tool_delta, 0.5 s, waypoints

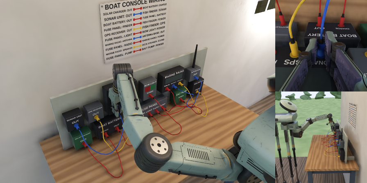R -92 665 811, -13 98 18, -81 0 -59, 13. Base. Camera 853, 0 56 83, 100 -1 0

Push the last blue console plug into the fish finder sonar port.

R513500493500500500510 B500500500
